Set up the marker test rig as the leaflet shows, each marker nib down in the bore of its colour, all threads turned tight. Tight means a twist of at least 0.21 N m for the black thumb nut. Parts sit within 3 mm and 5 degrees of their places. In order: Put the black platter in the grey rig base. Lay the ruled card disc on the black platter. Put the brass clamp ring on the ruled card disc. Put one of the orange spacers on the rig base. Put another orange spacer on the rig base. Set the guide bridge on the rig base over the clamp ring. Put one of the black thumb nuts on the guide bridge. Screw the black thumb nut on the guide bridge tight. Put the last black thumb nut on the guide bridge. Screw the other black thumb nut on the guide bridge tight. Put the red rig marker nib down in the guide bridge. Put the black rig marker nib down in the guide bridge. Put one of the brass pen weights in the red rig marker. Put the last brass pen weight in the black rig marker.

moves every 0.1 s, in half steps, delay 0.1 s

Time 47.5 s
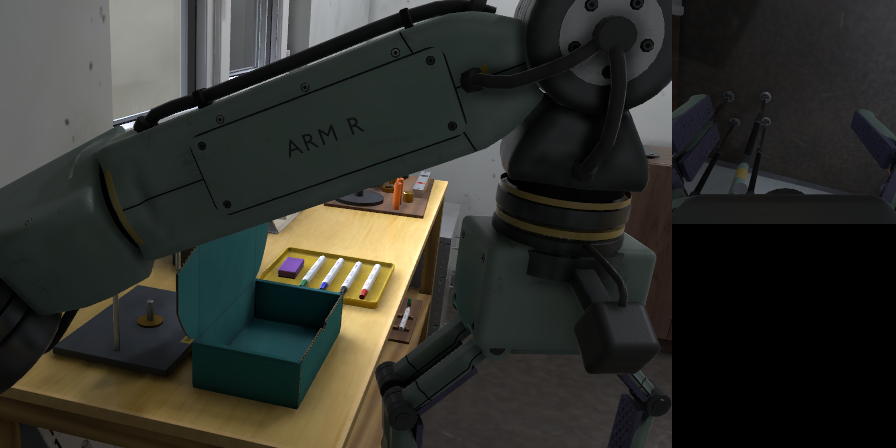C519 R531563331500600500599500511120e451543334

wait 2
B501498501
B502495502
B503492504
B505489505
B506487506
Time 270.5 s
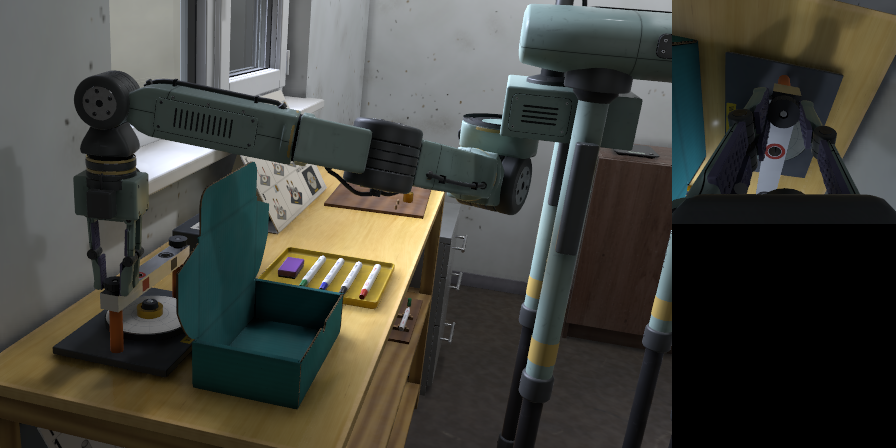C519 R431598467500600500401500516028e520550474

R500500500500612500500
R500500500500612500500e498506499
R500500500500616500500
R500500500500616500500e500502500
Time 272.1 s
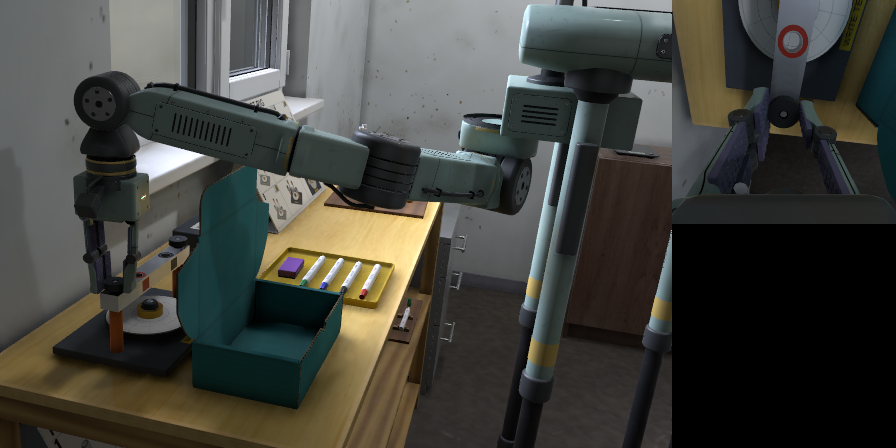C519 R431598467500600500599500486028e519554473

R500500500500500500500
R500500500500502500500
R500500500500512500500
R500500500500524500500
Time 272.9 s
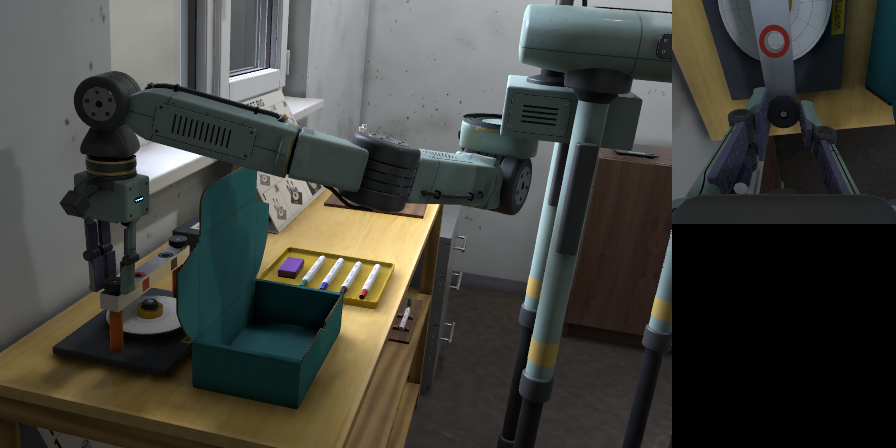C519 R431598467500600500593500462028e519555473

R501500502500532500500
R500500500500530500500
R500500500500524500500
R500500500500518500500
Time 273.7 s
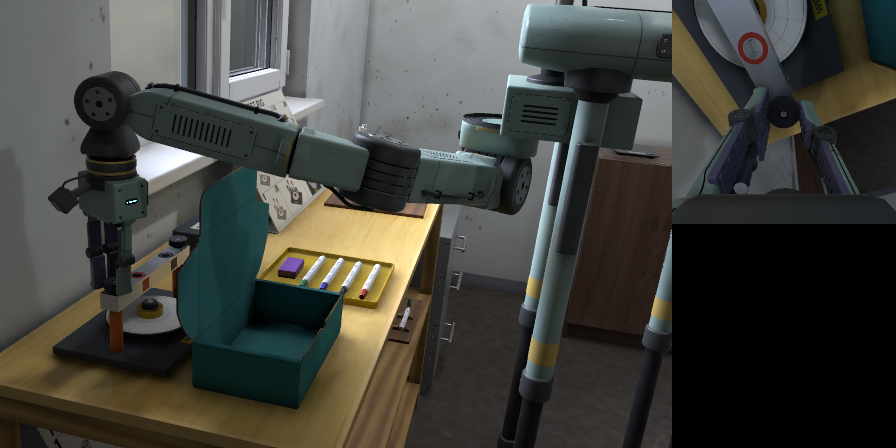C519 R431598467500600500578500437028e519555473

R500500500500512500500
R500500500500512500500
R500500500500498500500
hold
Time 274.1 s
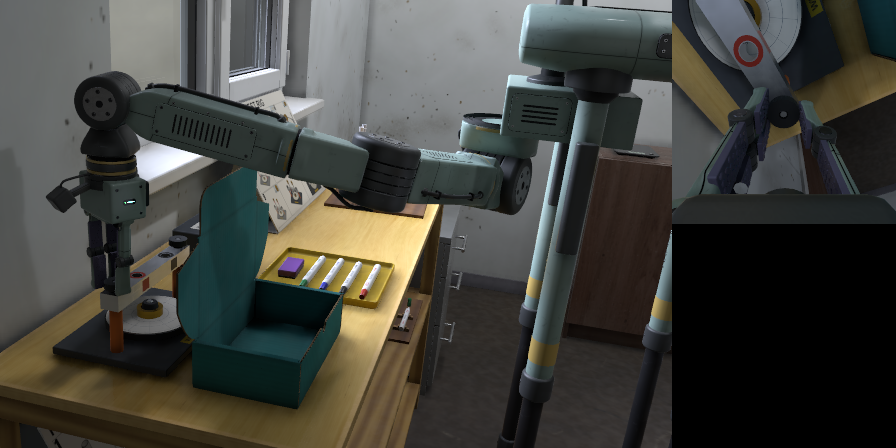C519 R431598467500600500573500432028e519555473

hold
hold
hold
R500500500500512500500
R500500500500524500500
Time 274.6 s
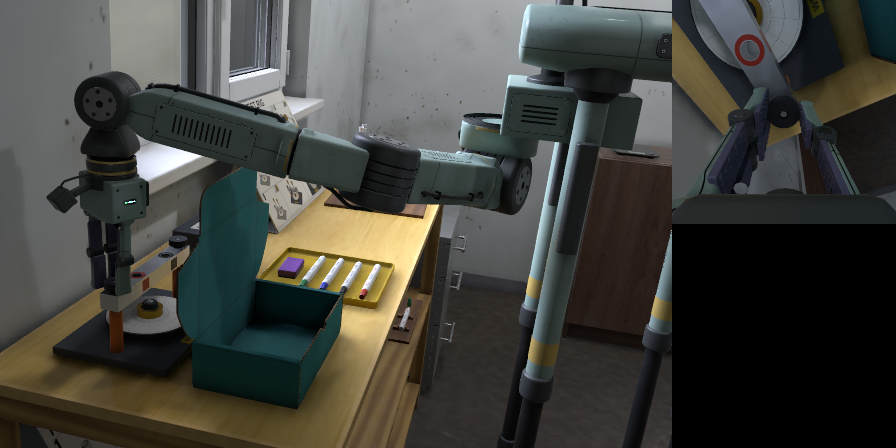C519 R431598467500600500574500433028e519555473

R500500500500532500500
R500500500500492500500
hold
hold
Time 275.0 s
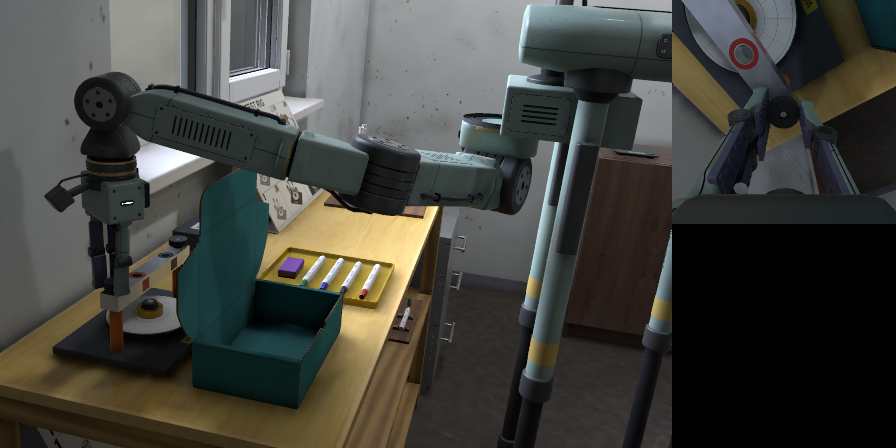C519 R431598467500600500571500430028e519556472

hold
hold
R500498500500500500514
hold
hold
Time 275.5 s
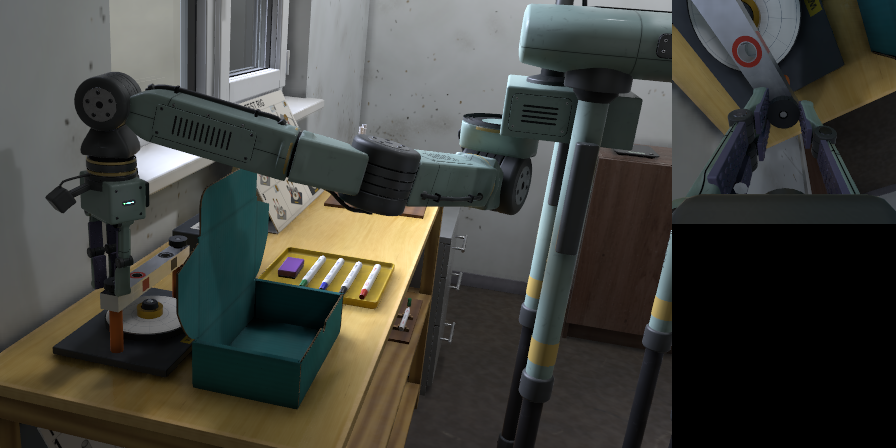C519 R431598467500600500572500430028e519556472

hold
hold
R500502500
hold
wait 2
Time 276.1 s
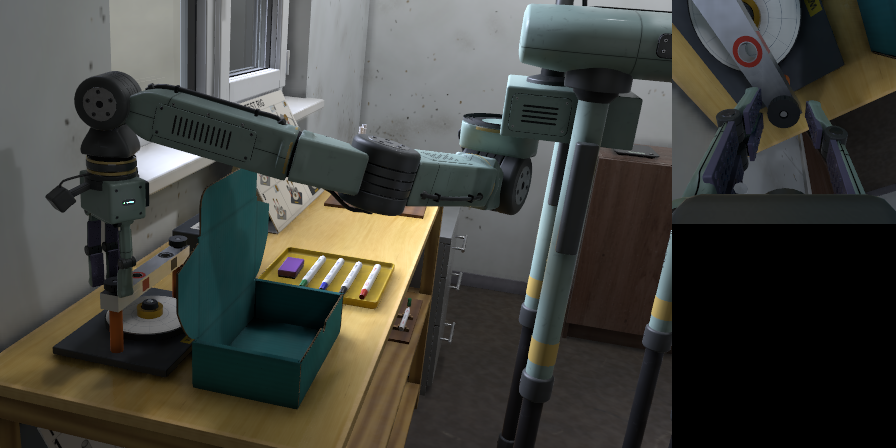C519 R431598467500600500572500430042e519556473

R500500500500500500479
hold
hold
hold
hold
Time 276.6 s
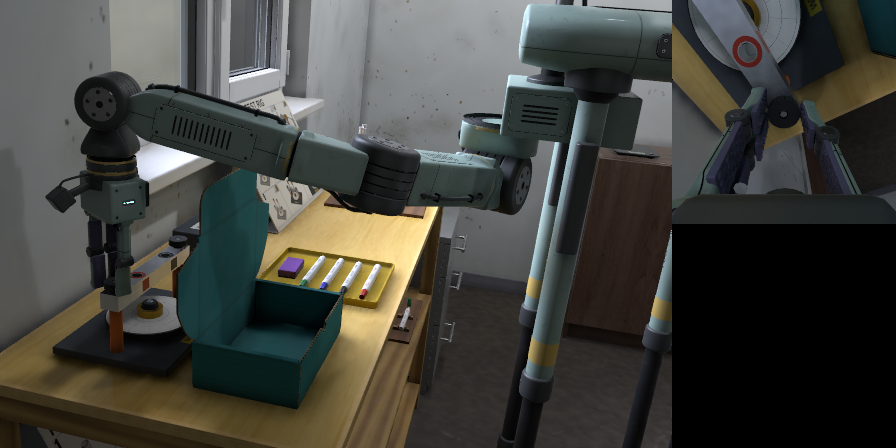C519 R431598467500600500572500430029e519556473

hold
hold
R500500500500506500490
R500500500500512500500
R500500500500516500500
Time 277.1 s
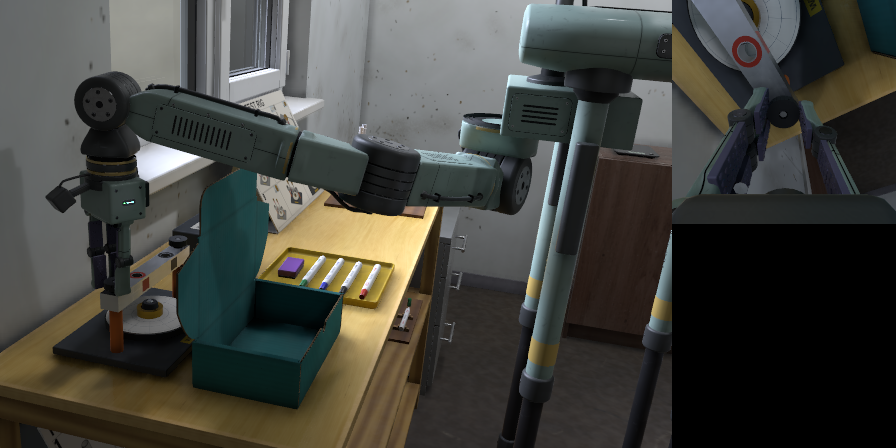C519 R431598467500600500571500430028e519556473

R500500500500516500500
R500500500500512500500
R500500500500508500500
R500500500500506500500
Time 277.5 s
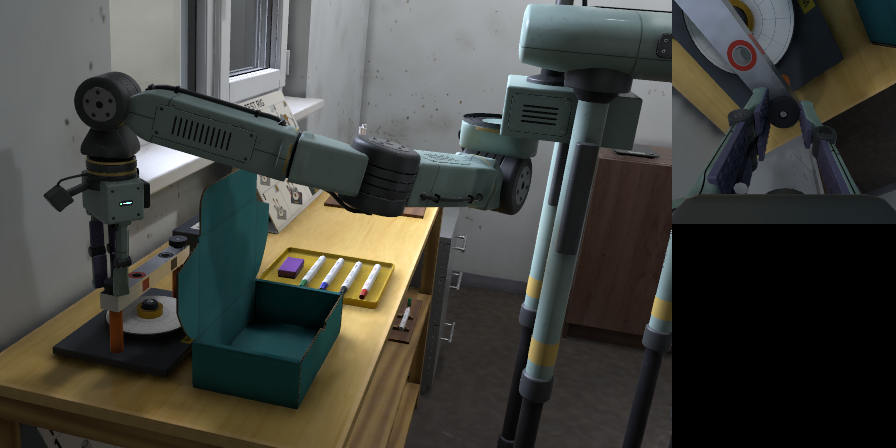C519 R431598467500600500565500424028e519556472

R500500500500506500500
R500500500500506500500
hold
R500498500500504500500
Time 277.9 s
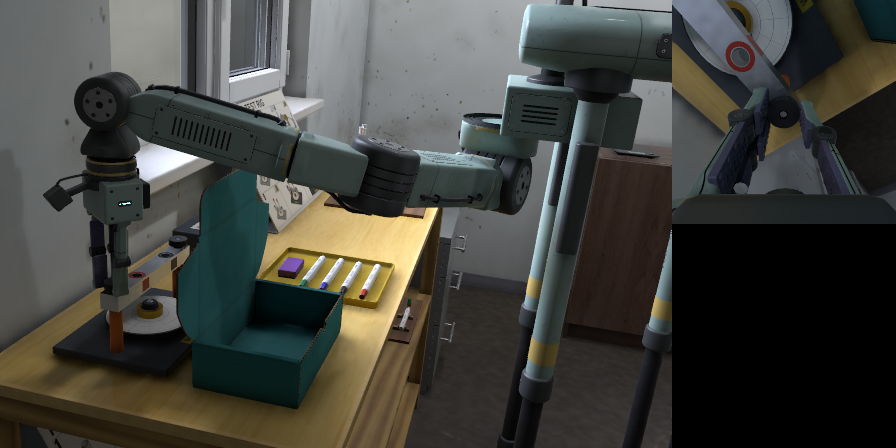C519 R431598467499600500562501422028e519556472

R500498500500506500500
hold
hold
R501498502498504501500
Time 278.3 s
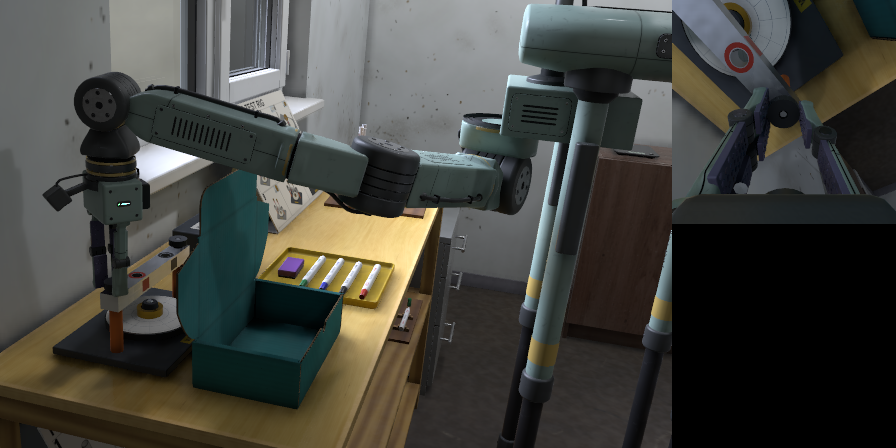C519 R431598467500600500561501421028e519556472

hold
hold
R500498500499508498500e501492504
R500498500499514498500
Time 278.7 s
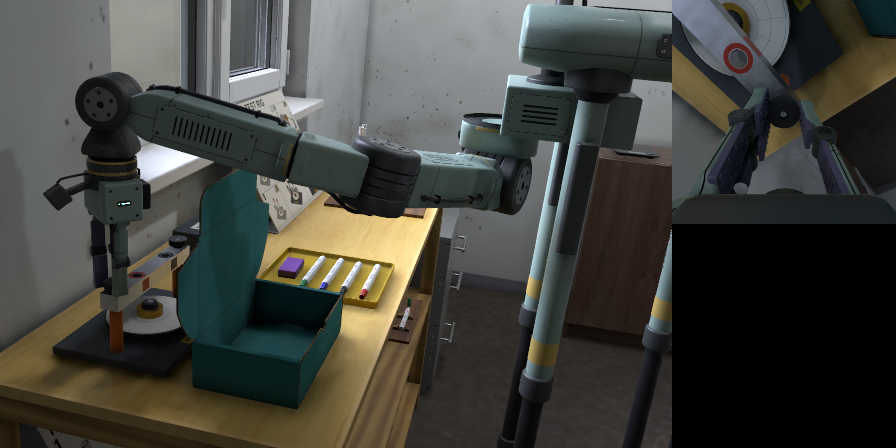C519 R431598467499600500560500420028e519556472

R500498500500516500500
R500498500500516500500
R501498502500516500500
R502498501500516500500
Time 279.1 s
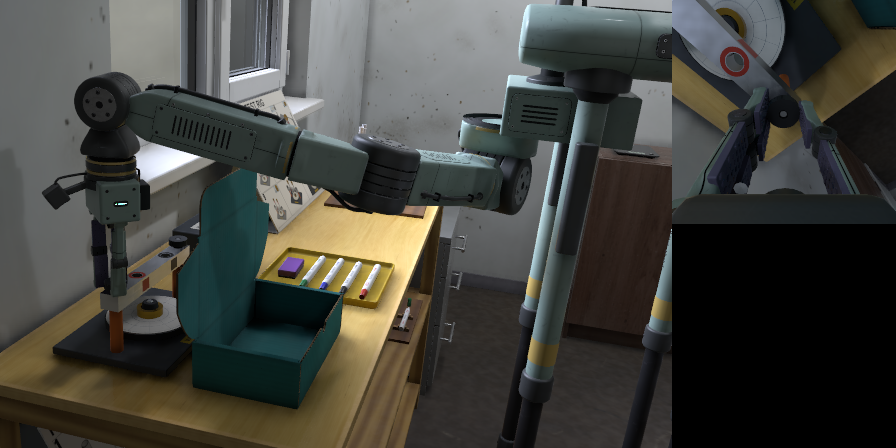C519 R431598467499600500552500415028e519556473

hold
hold
hold
R502498499502524499500
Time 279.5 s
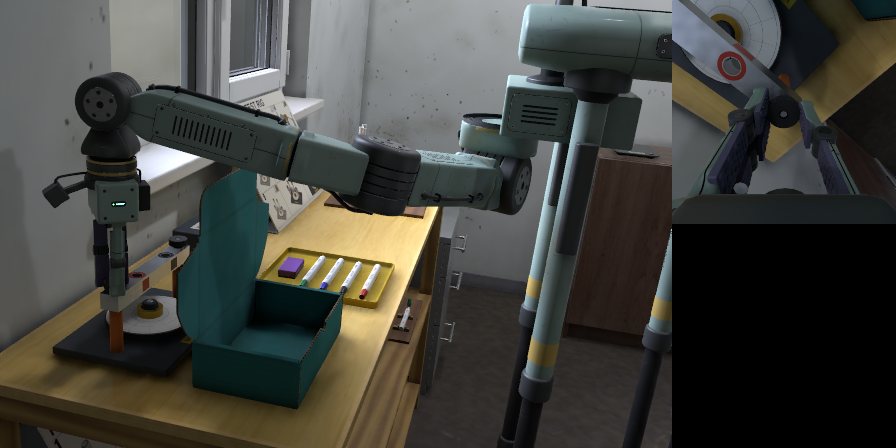C519 R431598467499600500547500412028e519556472

R502498499502542499500
R502498499499534498500
hold
R500498500500504500500
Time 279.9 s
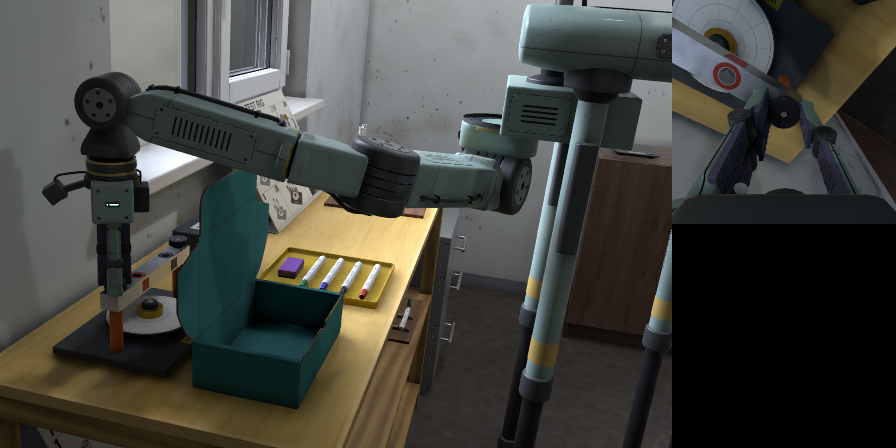C519 R431598467500600500529500404028e519556473

hold
R500498500500502500514
hold
hold
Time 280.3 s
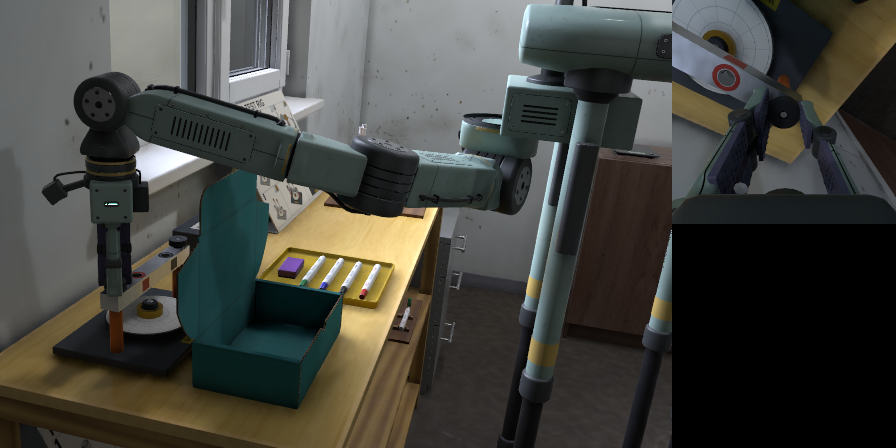C519 R431598467500600500528500404029e519556473

hold
hold
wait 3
R500488500
R501474502500500500486
